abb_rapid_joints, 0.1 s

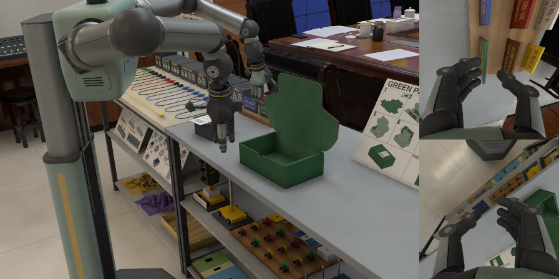R joints 115 57 -117 129 -67 10 71, 417 -215 212, 0 18 -98, 0 98 18, 28, tips 0 -24 145, 23 23 146, 0 22 147, -23 22 146. L joints 101 61 -124 90 -58 -9 -27, 576 479 106, 24 15 -96, 79 54 28, 28, tips 0 24 145, 23 -22 147, 0 -22 147, -23 -22 147. Torso joints 785. Base. Camera 484 -1455 738, -8 92 -38, 100 6 -7
T_ROB_R: MoveAbsJ [115.3,56.6,-117.5,129.2,-66.9,10.0,71.5], vmax, fine, tool0;
T_ROB_R: g_MoveTo 28.3;
T_ROB_R: Set_thumb [0.0,-23.7,144.5];
T_ROB_R: Set_index [23.0,22.5,146.2];
T_ROB_R: Set_middle [0.0,22.3,146.9];
T_ROB_R: Set_ring [-23.0,22.0,146.3];
T_ROB_L: MoveAbsJ [101.1,61.1,-124.0,90.1,-57.9,-9.1,-27.4], vmax, fine, tool0;
T_ROB_L: g_MoveTo 27.9;
T_ROB_L: Set_thumb [0.0,23.6,144.5];
T_ROB_L: Set_index [23.0,-22.5,146.6];
T_ROB_L: Set_middle [0.0,-22.0,146.6];
T_ROB_L: Set_ring [-23.0,-22.4,146.6];
Set_torso [785.4];
Set_base [0.0,0.0,0.0];

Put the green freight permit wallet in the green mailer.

T_ROB_R: MoveAbsJ [115.3,56.6,-117.5,129.2,-66.8,10.0,71.4], vmax, fine, tool0;
T_ROB_R: g_MoveTo 27.9;
T_ROB_R: Set_thumb [0.0,-23.2,144.2];
T_ROB_R: Set_index [23.0,22.9,145.6];
T_ROB_R: Set_middle [0.0,22.2,146.9];
T_ROB_R: Set_ring [-23.0,21.5,145.7];
T_ROB_L: MoveAbsJ [98.4,61.1,-124.3,89.1,-55.0,-9.8,-28.7], vmax, fine, tool0;
T_ROB_L: g_MoveTo 19.4;
T_ROB_L: Set_thumb [0.0,19.6,144.5];
T_ROB_L: Set_index [23.0,-17.5,146.6];
T_ROB_L: Set_middle [0.0,-17.0,146.6];
T_ROB_L: Set_ring [-23.0,-17.4,146.6];
Set_base [0.0,0.1,0.0];
